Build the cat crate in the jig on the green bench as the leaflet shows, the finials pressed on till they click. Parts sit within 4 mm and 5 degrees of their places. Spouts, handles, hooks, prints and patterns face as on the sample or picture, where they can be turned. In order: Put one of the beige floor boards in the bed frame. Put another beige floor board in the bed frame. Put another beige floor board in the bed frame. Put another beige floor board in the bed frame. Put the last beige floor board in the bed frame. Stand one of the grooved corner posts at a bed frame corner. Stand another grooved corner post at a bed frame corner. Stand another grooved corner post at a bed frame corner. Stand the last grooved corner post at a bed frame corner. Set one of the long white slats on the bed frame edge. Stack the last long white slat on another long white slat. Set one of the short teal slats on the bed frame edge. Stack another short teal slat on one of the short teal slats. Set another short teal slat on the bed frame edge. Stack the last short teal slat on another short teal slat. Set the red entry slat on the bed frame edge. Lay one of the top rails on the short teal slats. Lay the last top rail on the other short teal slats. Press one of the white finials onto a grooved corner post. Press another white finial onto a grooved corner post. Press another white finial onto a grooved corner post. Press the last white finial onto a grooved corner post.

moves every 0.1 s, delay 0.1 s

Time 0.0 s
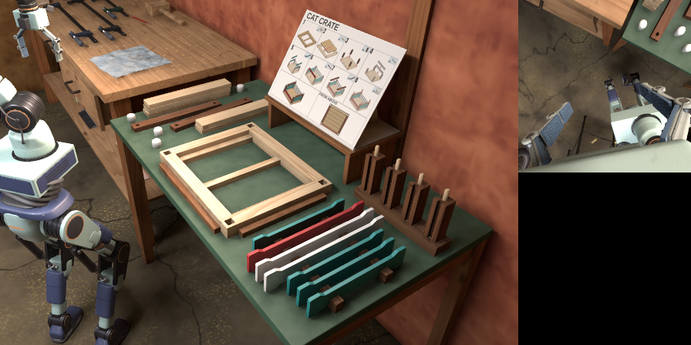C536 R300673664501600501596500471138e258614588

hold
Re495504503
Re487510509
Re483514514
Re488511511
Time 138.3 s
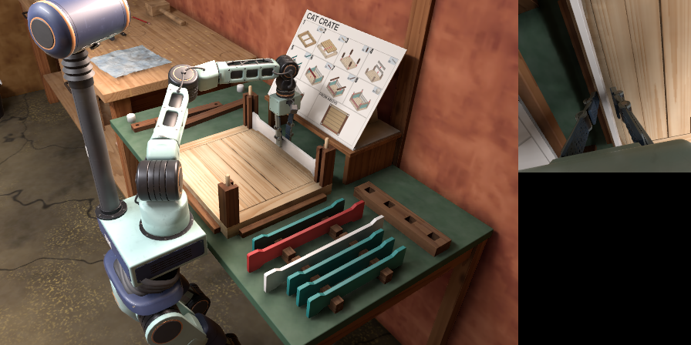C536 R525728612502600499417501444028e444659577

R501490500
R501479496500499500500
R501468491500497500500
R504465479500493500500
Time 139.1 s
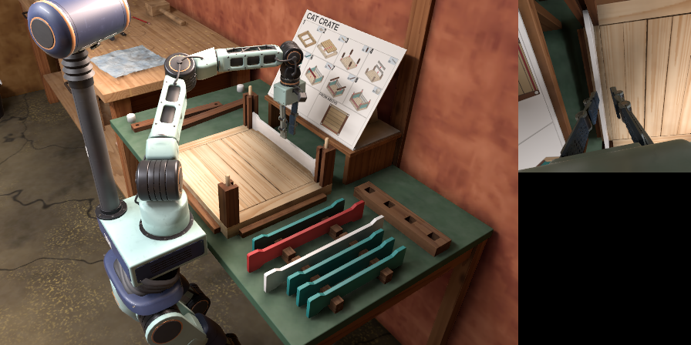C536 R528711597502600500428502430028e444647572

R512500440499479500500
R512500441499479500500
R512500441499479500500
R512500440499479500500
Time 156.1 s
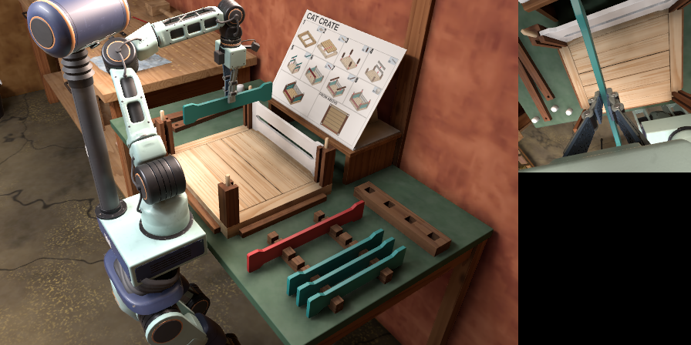C536 R476679603496600506555507417010e406630555

R467500554503500502500e507501504
R470503549
R475512541502500501500
R483520530502500501500
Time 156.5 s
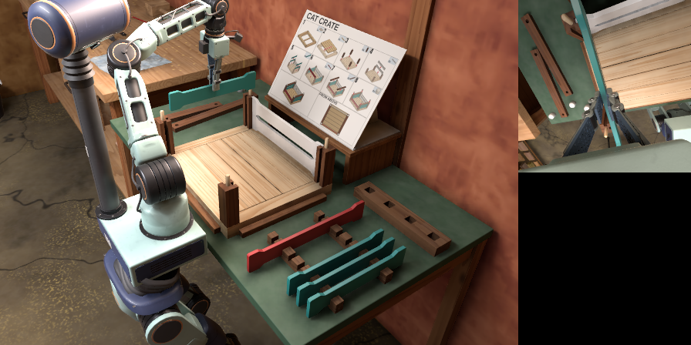C536 R461679625495600508555510417010e408633558

R492525516
R497523506
R499516501
R501509500
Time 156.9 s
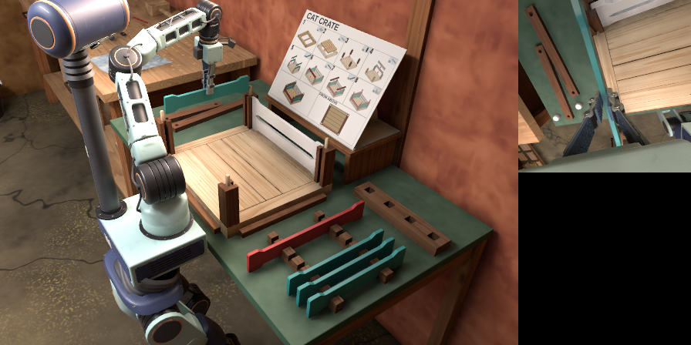C536 R456689633494599510555511417010e407638561

R501503500
R501501500
hold
hold
hold
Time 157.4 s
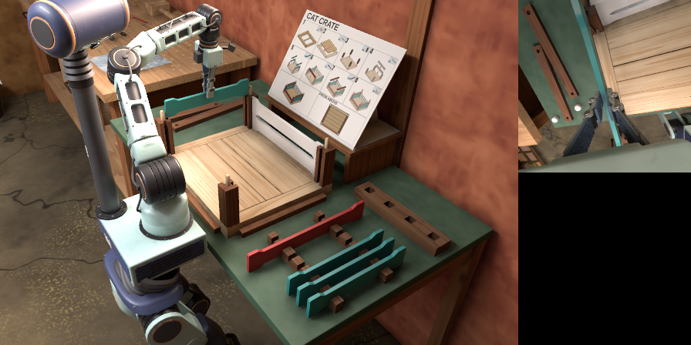C536 R456691634494599510555511417010e406638561

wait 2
R500500499
R500500498
R500502498
R500503499
R500503499
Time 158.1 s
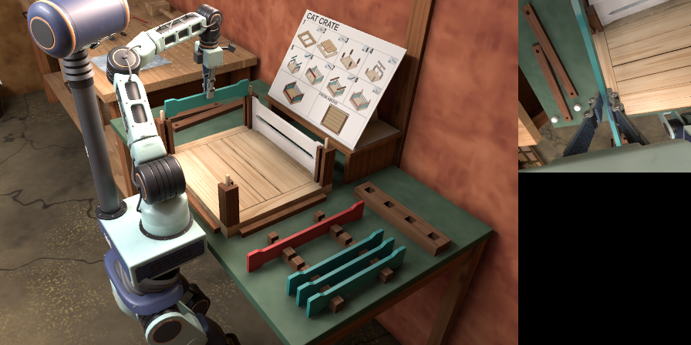C536 R456692633494599510555512417010e406638561

R501502499499500499500
R501501499
R500501500498500499500
R499503501496500498500
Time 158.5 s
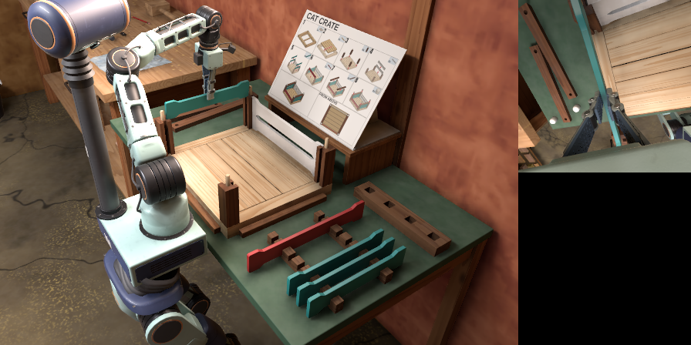C536 R456693633495599509555510417010e405639561

R498506503494500496500
R498510503494500496500
R499514503495500497500
R499522502
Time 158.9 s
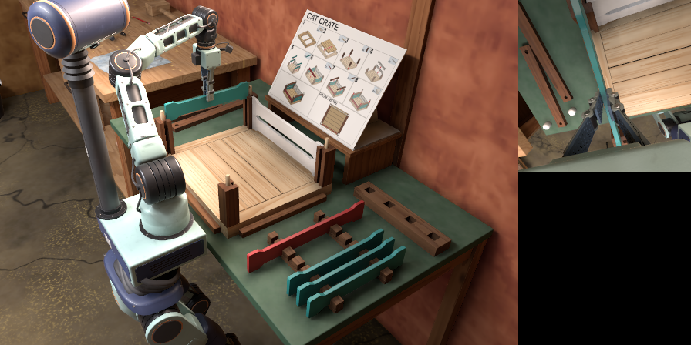C536 R456695634500600502555501417010e406642564

R499531500
R499537499
R500540500e489519505
R500540500
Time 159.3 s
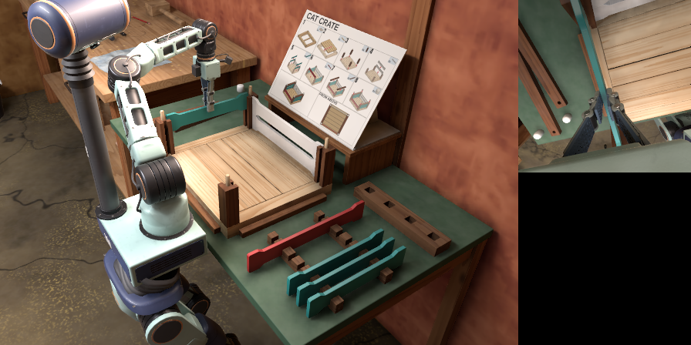C536 R455708634501600500555499417010e403648565

R500537500
R500528499
R500520499
R500512499
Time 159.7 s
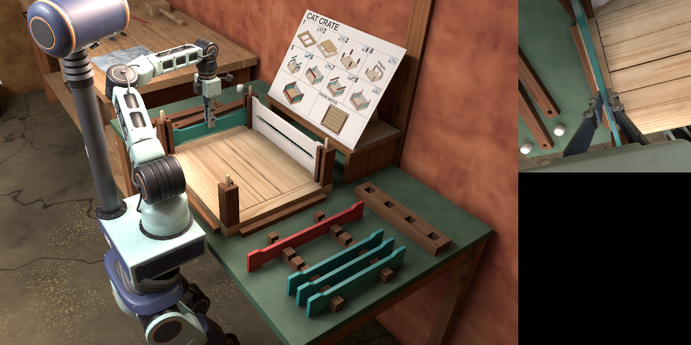C536 R455723634501600500555499417010e400655567

R500507500
hold
hold
hold
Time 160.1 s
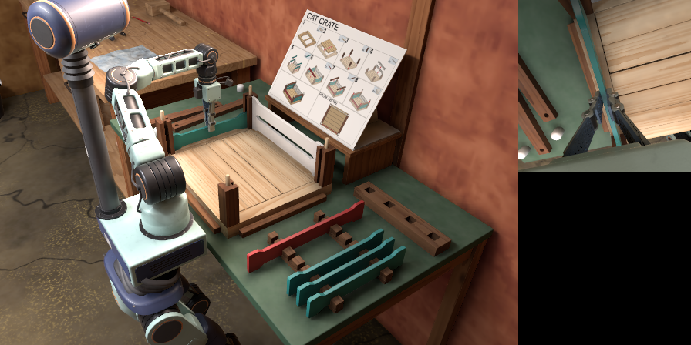C536 R455727634501600500555499417010e399656568

R500500500
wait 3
R500500500500500500513
hold
hold
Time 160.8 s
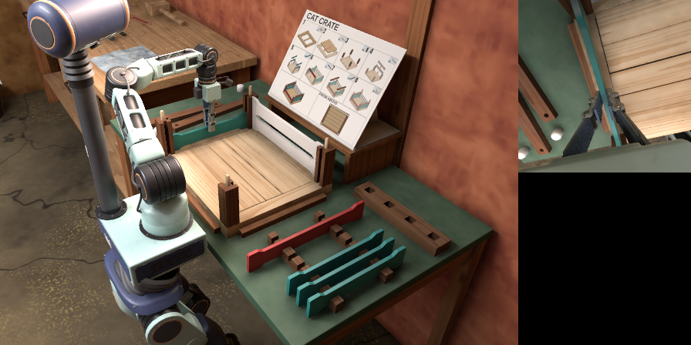C536 R455727634501600500555499417016e399656568

hold
R500497500
R500491500
R500484500
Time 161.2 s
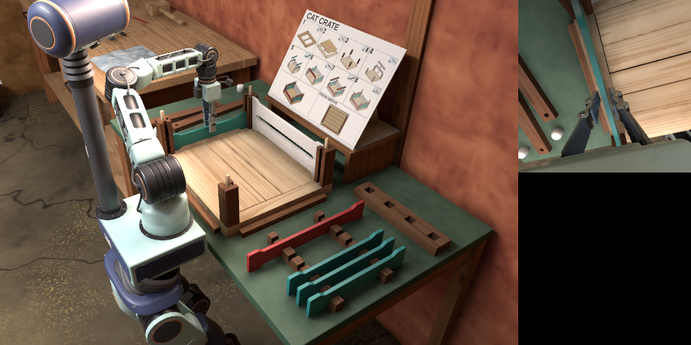C536 R455726634501600500555499417023e399656567

R500477500
R501475500
R500480500
R500488500
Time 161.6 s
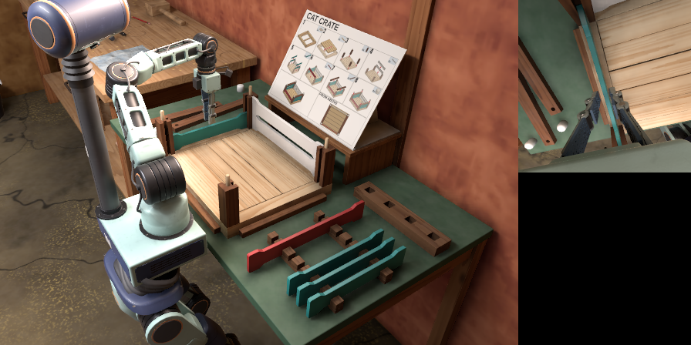C536 R455716634501600500555499417023e401652566

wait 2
R500500500
hold
B498498500
B493493499
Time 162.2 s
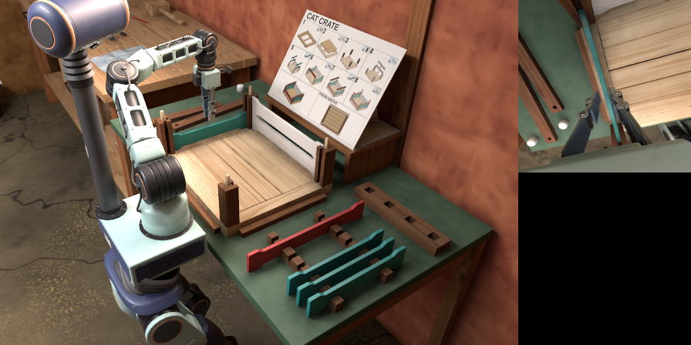C536 R455714634501600500555499417023e401651566

B485485499
B480479499
B480480498
B487487499
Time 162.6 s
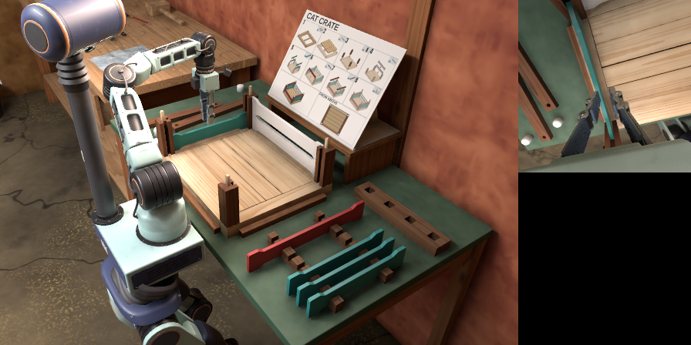C536 R454714626501600500555499417023e400651559

hold
hold
hold
hold
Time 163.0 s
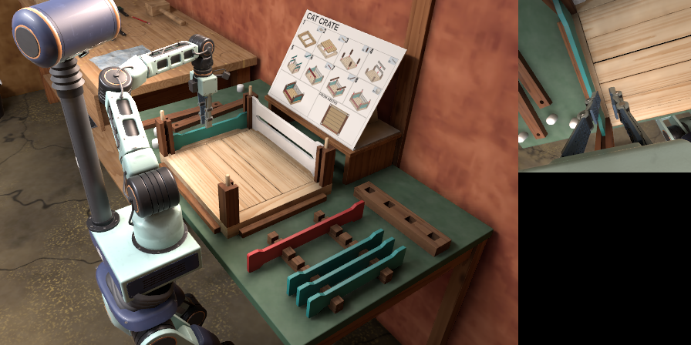C536 R454714622501600500555499416023e399651554

hold
hold
R500493500500500500506
R501485498
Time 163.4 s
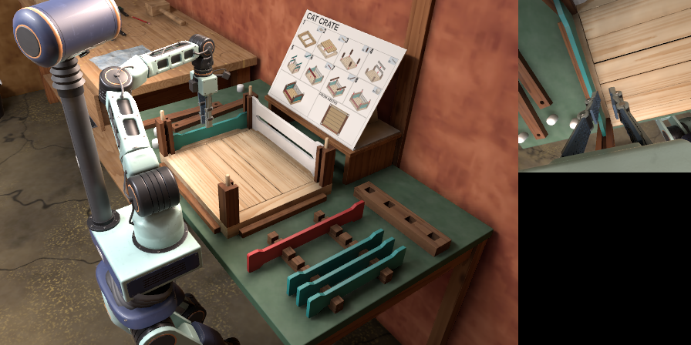C536 R454714622501600500555499417023e399651554

R507477489
R515475479
R523482467
R530492457
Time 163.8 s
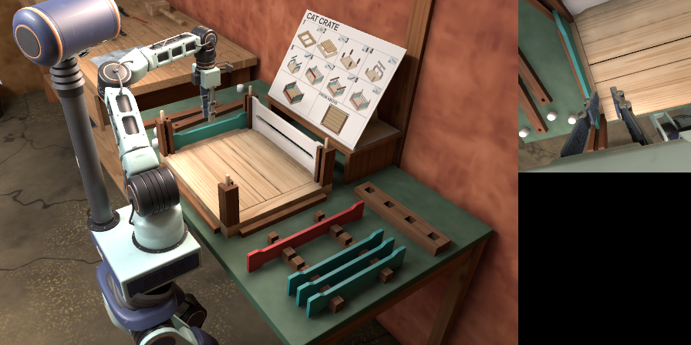C536 R458704616501600500555500416029e400646552

R533498451e498487491
R534499449e501489493
R535500449e505488494
R536500449e509488495
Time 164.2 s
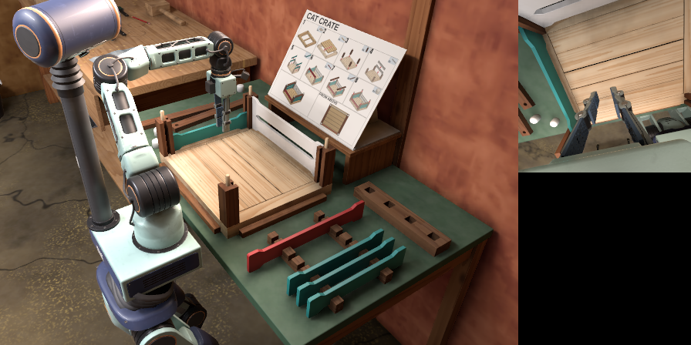C536 R473703594500600501555500416029e400639547

R535499449e511488496
R535499449498500499500e514488497
R535500449e518487498
R536500449e521488499
